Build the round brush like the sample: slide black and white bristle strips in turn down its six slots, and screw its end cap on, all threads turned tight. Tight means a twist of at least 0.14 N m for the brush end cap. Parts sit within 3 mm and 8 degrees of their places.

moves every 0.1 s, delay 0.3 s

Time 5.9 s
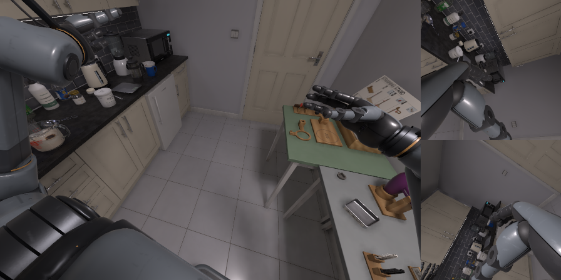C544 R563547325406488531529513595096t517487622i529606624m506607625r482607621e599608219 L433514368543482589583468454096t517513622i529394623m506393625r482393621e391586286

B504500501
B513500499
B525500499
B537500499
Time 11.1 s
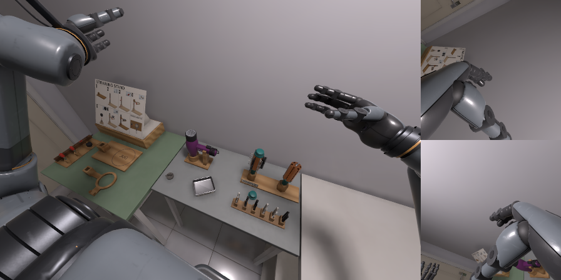C544 R564547325406488531529513595096t517487622i529606623m506607625r482607621e599608221 L434514368543483589583468454096t517513622i529394623m506393625r482393621e389585282

B505499457
B504499462
B503499468
R499499499 B503499475
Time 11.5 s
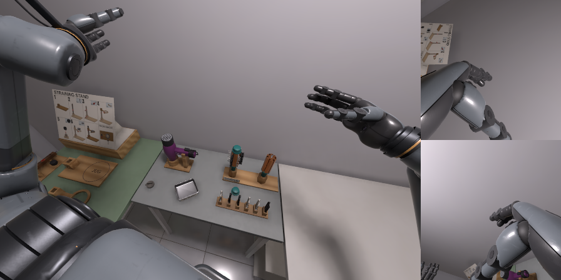C544 R563547325406488531529513595096t517487622i529606623m506607625r482607621e599608221 L434514368543482589583468454096t517513622i529394623m506393625r482393621e389585283

L498500499 B502499481
R499500501 B501499487
L498500500 B501499492
hold
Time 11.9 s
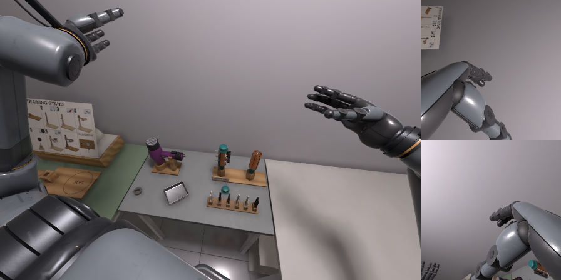C544 R563547325406488531529513595096t517487622i529606623m506607625r482607621e599608220 L434514368543482589583468454096t517513622i529394623m506393625r482393621e390585285

hold
hold
B500500500
Rr500499500
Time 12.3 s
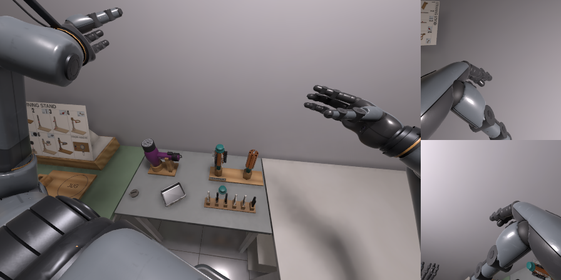C544 R563547325406488531529513595096t517487622i529606623m506607625r482607621e599608220 L434514368543482589583468454096t517513622i529394623m506393625r482393621e391586285

Rr502480501
Rr504448488
Rr505437458
Rr503457448
Rr501484460
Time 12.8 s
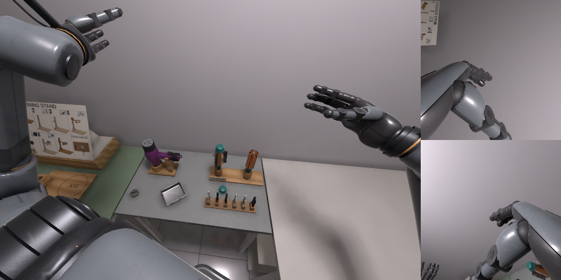C544 R563547325406488531529513595096t517487622i529606623m506607625r483595622e599608220 L434514368543482589583468454096t517513622i529394623m506393625r482393621e391586285

hold
Rr500500494
R499502500500500501500t500502501i500498501m500497500
R496510499498498507500t500508502i499492501m500492500
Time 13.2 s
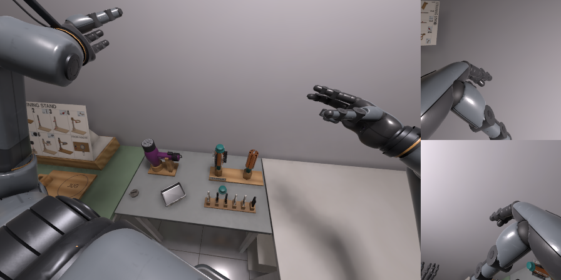C544 R563547325406488531529513595096t517487622i529606623m506607625r487540570e599608220 L434514368543482589583468454096t517513622i529394623m506393625r482393621e391586285

R493521499494496513500t500511502i499489501m500488500
R489531498490495521500t500510501i499488500m500488500
R486538497487495526500t500512500i499489500m500488500
R484542496485496529500t500510500i499488500m500488500
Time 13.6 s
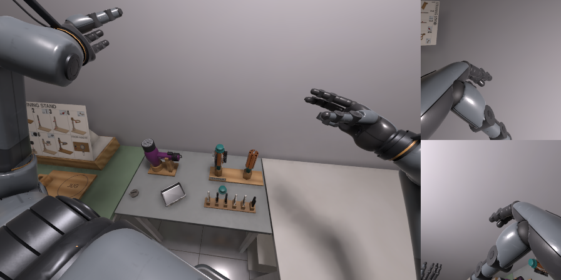C544 R562549325406482530527517595093t517492623i528600625m506602625r487540567e597609219 L434514368543482589583468454096t517513622i529394623m506393625r482393621e391586285

R483544495484496529500t500510500i499488500m500488500
R482545494484496529500t500511500i499488500m500488500
R482545493484497528500t500510500i499488500m500488500
R481545493483498527500t500510500i499488500m500488500
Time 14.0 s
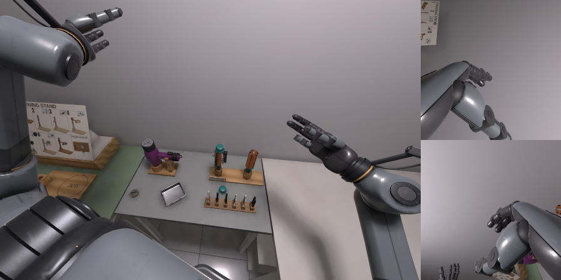C544 R556567323420449531506545589061t517507624i527583625m506584625r487540567e580621208 L434514368543483589583468454096t517513622i529394623m506393625r482393621e391586285

R481545493482498527500t500509500i499488500m500488500
R481545492482498527500t500510500i499494500m500495500
R481544492481498526500t500511500i500495500m500495500
R480543492481498525500t500503499i500497499m500497499
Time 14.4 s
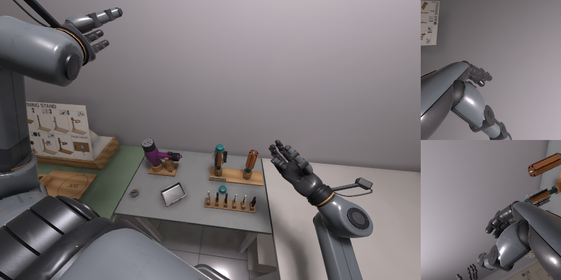C544 R549583321441431542483561577037t517517624i526570625m506571625r487540567e568624199 L434514368543482589583468454096t517513622i529394623m506393625r482393621e391586285

R481543492480499525500t501511497i499491498m500491498r500500498
R481542492479499525500t500503500i500499500m500498500r500500499
R482539492478498524500t500507499i500498500m500498500
R483537492476498524500t499497501i500504501m500503501r500500501e498494484
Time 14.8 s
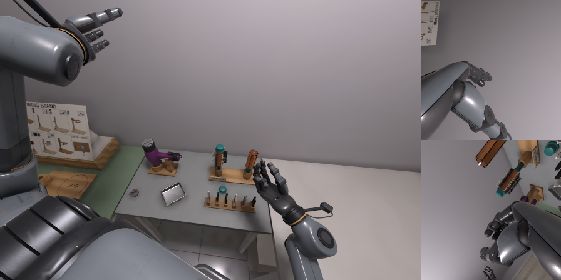C544 R542602318468427561456568558021t517527624i525563624m506565624r487540567e554624188 L434514368543482589583468454096t517513622i529394623m506393625r482393621e391586285

R484536492474499523500t499499501
R485533492473499522500
R485530493473499522500
R486527494472499522500
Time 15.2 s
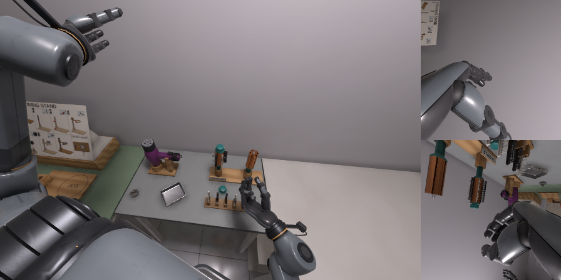C544 R535620316492444583430562535015t517531623i525562624m506563624r487540566e549622181 L434514368543482589583468454096t517513622i529394623m506393625r482393621e391586285

R488525495471499521500
R490520497473499517500
R492515498476500515500
R495513498477501514500e581460563
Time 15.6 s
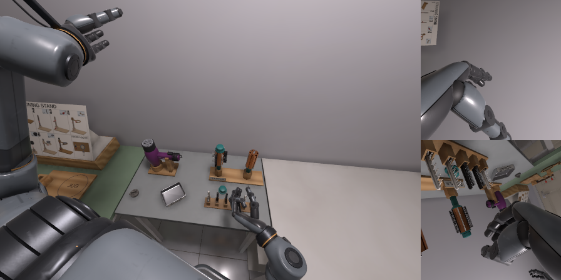C544 R529634313503481598412546512017t516530624i525564625m506564624r487540566e562620178 L434514368543482589583468454096t517513622i529394623m506393625r482393621e391586285

R495516498474501515500e559458563
R493519498469501516500e542459562
R492517499467502515500e530460560
R493516499468503513500e519463555
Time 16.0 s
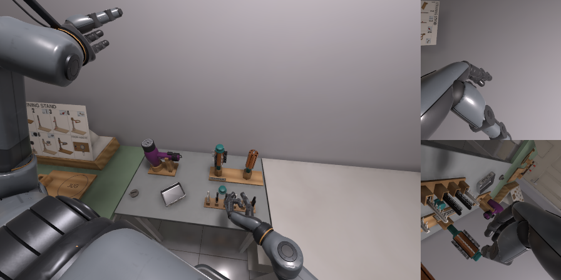C544 R525642312504518598403526500017t516530624i525564625m506564624r487540566e598608198 L434514368543483589583468454096t517513622i529394623m506393625r482393621e390586285

R495512499473503510500
R496508500480502506500
R497504500489501503500
hold
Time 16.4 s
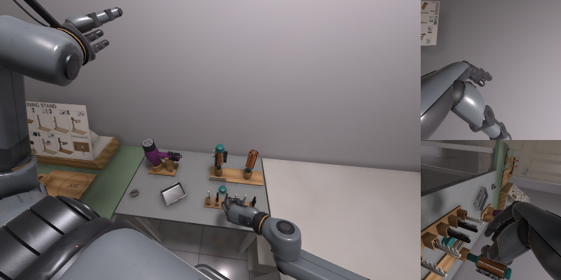C544 R522650311500559581400504497017t516530624i525564625m506564624r487540566e612592222 L434514368543482589583468454096t517513622i529394623m506393625r482393621e391586285

hold
hold
R497510507500499500500
R493521516499498500500
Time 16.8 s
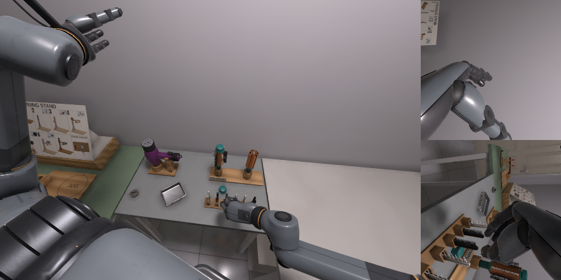C544 R521652311498570572400499498017t516530624i525564625m506564624r487540566e614585232 L434514368543482589583468454096t517513622i529394623m506393625r482393621e391586285

R491526521499498500500
R492526521
R494524519500499500500
R497519517500499500500
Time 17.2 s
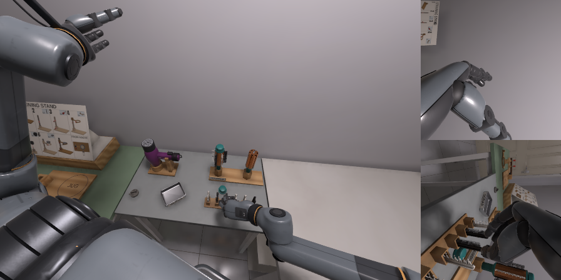C544 R519658315497570571400499497017t516530624i525564625m506564624r487540566e611588235 L434514368543482589583468454096t517513622i529394623m506393625r482393621e390586285

R499511510
hold
hold
Rt500505500i500497500m500497500
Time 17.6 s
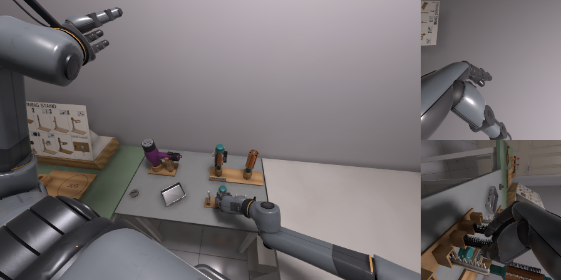C544 R517667323496570571400499495017t516530624i525564625m506564624r487540566e604594240 L434514368543483589583468454096t517513622i529394623m506393625r482393621e391586285

Rt500507500i500495500m500495500
hold
Rt500506500i499495500m500495500
Rt500506500i500495500m500495500
R500500500i499495500m500495500
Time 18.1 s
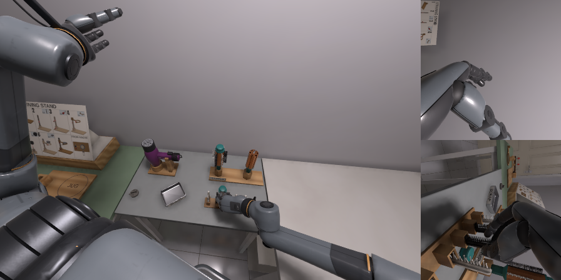C544 R517668323496570571400499495011t516534624i525561625m506561625r487540566e604595240 L434514368543482589583468454096t517513622i529394623m506393625r482393621e391586285

Rt501503499i500498500m500499500
Rt501507497i500497498m500499498r500500499
Rt502511496i500495498m500497498r500500497
hold
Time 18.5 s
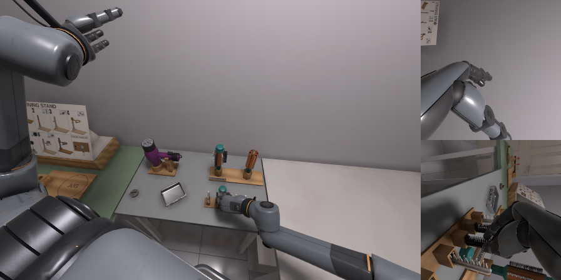C544 R517668323496570571400499495003t516538625i524557625m506556625r487540566e604595240 L434514368543482589583468454096t517513622i529394623m506393625r482393621e391586285

Rr500500497
R500498500t501509497r500500497
R500488499
R500476500r500500497
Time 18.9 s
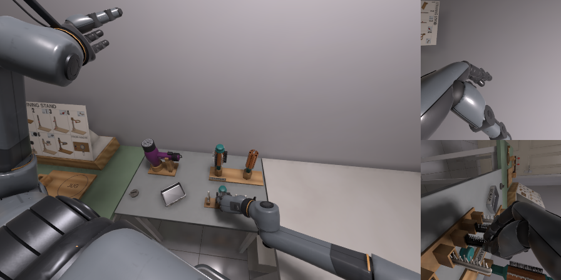C544 R517668323496570571400499495001t516539624i524557625m506556624r487540564e604595240 L434514368543482589583468454096t517513622i529394623m506393625r482393621e391586285

R500462503500502500500
R500451506500505500500r500500497
R500446513500509500500
R502445519500512500500
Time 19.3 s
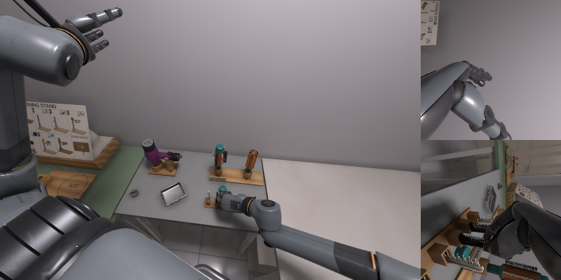C544 R517663323496570571400499495001t516539624i524557625m506556624r487540561e606591242 L434514368543482589583468454096t517513622i529394623m506393625r482393621e391586285

R506445522500514500500r500501499
R512446522500514500500
R518448522500513500500
R523450522500513500500r500501499
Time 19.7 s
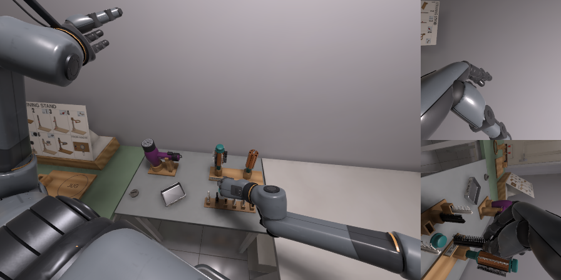C544 R518641329505570571400499507001t516539624i524557625m506556625r487540558e610577248 L434514368543482589583468454096t517513622i529394623m506393625r482393621e391586285

R528455524500514500500
R532462526500514500500e503469501
R534479530501513500500e501480501
R533497532501511500500e498497503
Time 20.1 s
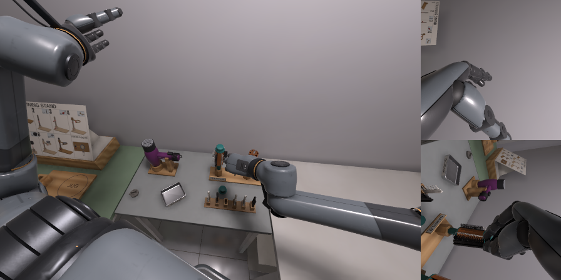C544 R526619338519571568404499527001t516539624i524557625m506556625r487541557e612562252 L434514368543482589583468454096t517513622i529394623m506393625r482393621e391586285

R525509526500507500500
R516512517500504500500
R508508508
R502502502
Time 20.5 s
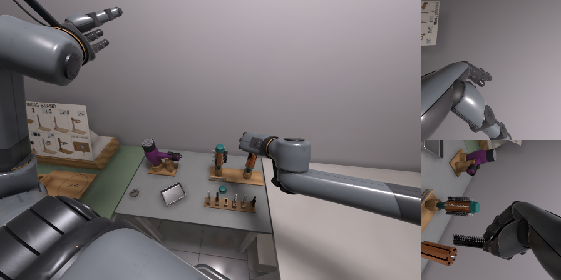C544 R541609350531571564411499545001t516539624i524557625m506556625r487542557e613554252 L434514368543482589583468454096t517513622i529394623m506393625r482393621e391586285

hold
hold
R501504502501498502500
R503508504502495504500
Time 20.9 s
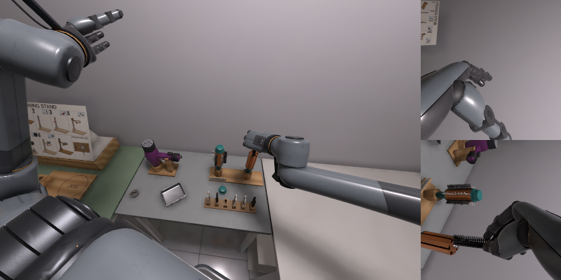C544 R545613355533571562412499548001t516539624i524557625m506556625r487542557e612556253 L434515368543483589583468454096t517513622i529394623m506393625r482393621e391586284

R504508504503495505500
R503506502502496504500
Ri499494498r500501500
R500500501
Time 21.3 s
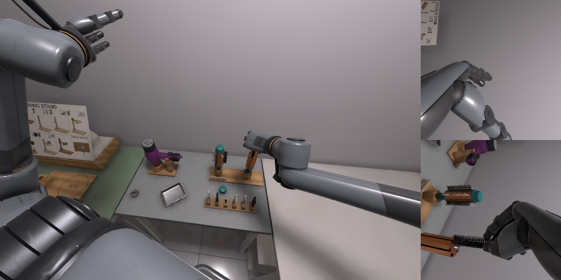C544 R545615356529571564411496545001t516539624i524557625m506556625r487542557e613559252 L434515368543482589583468454096t517513622i529394623m506393625r482393621e391586285

hold
hold
hold
R500502501
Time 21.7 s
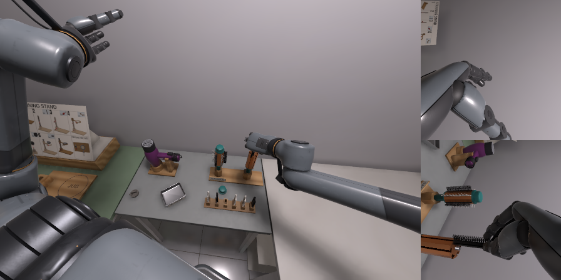C544 R546616357525570567410492542001t516539624i524557625m506556625r486543557e613561250 L434515368543482589583468454096t517513622i529394623m506393625r482393621e391586285

R500503503
R499504504
R499503504
R500502501499500501500
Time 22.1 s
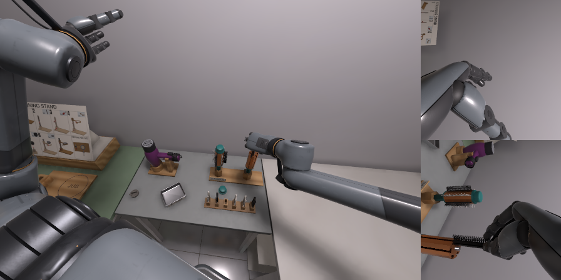C544 R546617357525570567410492542001t516539624i524557625m506556625r486543557e613562251 L434515368543482589583468454096t517513622i529394623m506393625r482393621e391586285

R501502498
R501503497500500500500
R500504498
R500505500t502508498
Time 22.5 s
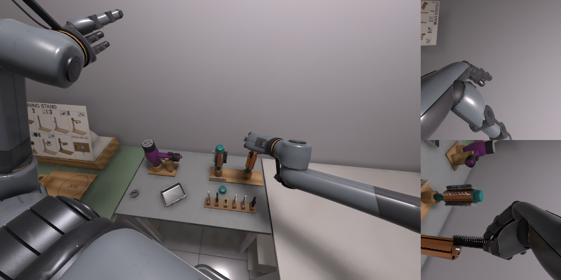C544 R546618358524571566410492542001t516539624i524557625m506556625r486543557e612562251 L434515368543482589583468454096t517513622i529394623m506393625r482393621e391586284

R500505501
hold
R500501500
hold
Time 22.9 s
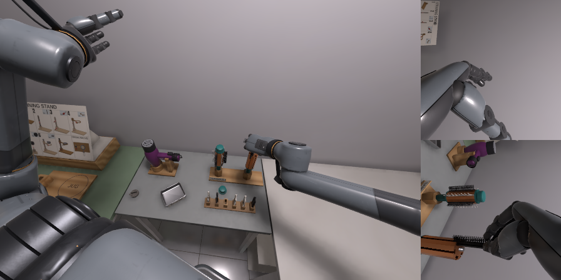C544 R546620357524571566410492542001t516539624i524557625m506556625r486543557e612564251 L434515368543482589583468454096t517513622i529394623m506393625r482393621e391586285

hold
R500505499
R500511499
R500518500
R500521500
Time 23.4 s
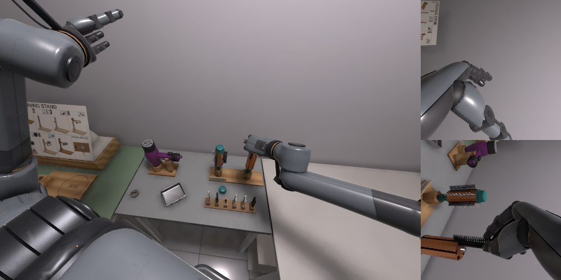C544 R546621358524571566410492542001t516539624i524557625m506556625r486543557e612565251 L434515368543482589583468454096t517513622i529394623m506393625r482393621e391586285

R501522500
R500520500
R500516500
R500510500t501506498i500495498m500498499
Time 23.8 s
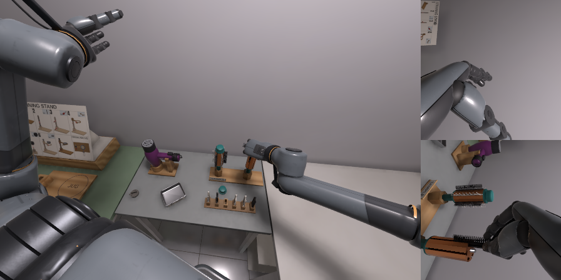C544 R546627357524571566410492542001t516539624i524557625m506556625r486543557e611570250 L434515368543482589583468454096t517513622i529394623m506393625r482393621e391586284

R500505499t500502499i500498499m500499499
Rt500499500i500501500m500501500
R500500500t500499500i500502500m500502500
Rt500498500i500502500m500503500
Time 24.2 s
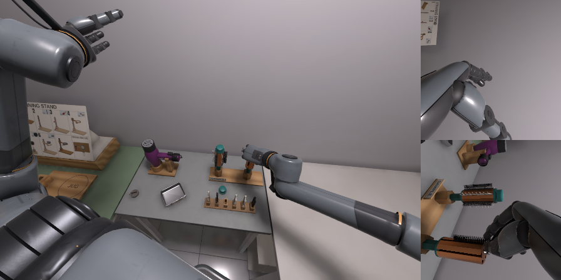C544 R546634357524571566410492542001t516539624i524557625m506556625r486543557e609576250 L434515368543482589583468454096t517513622i529394623m506393625r482393621e391586285

Rt500498500i500503500m500503500
Rt500494500i500505500m500505500r500499501
Rt501495500i500503500m500503501r500499505
Rm500501500r500497507
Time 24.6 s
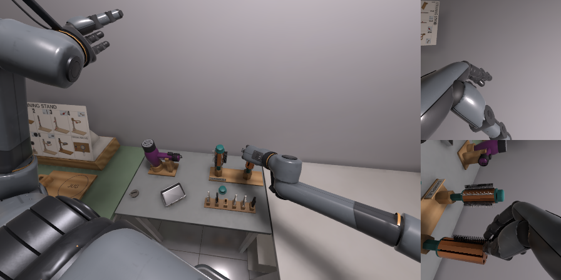C544 R546635357524571566410492542005t516537624i525559625m506558624r486543557e609576250 L434515368543482589583468454096t517513622i529394623m506393625r482393621e391586285

Ri500499500r500498507
Rr500499505
Rr500500503
Rt500500499
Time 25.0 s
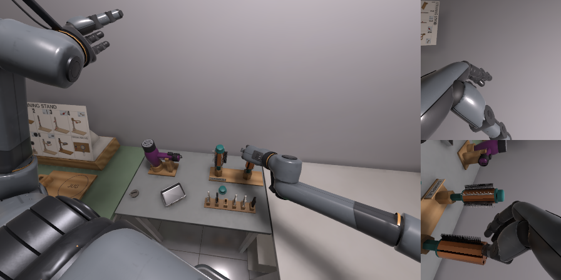C544 R546635357524571566410492542014t517532624i525563625m506562625r487541561e609576250 L434515368543482589583468454096t517513622i529394623m506393625r482393621e391586285

Rr500500501
hold
R500498499500499500500t500498500i500502499m500502500
R496486494
R490473488499498500500i500502500
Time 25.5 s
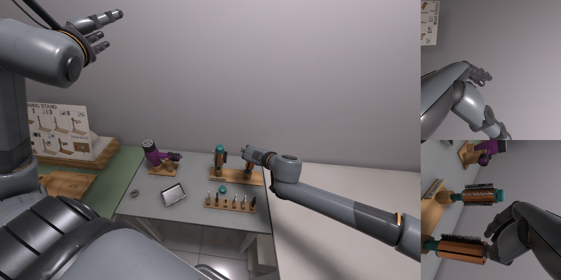C544 R546635357524571566410492542014t517532623i525562625m506562624r487540566e609576250 L434515368543482589583468454096t517513622i529394623m506393625r482393621e391586285

R476469477498495500500
R463474467497491499500e506470505
R454486461496489499500e500479509
R451500461495488499500e495492511
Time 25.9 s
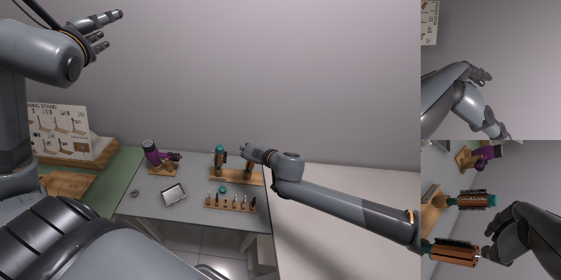C544 R541626352521572566408492538017t517530623i525564625m506563624r487540566e612569250 L434515368543482589583468454096t517513622i529394623m506393625r482393621e391586284

R451517463495488499500e491506512
R455530465496488500500e487518512
R460540469496488500500e485526510
R465547472496488500500e483530508
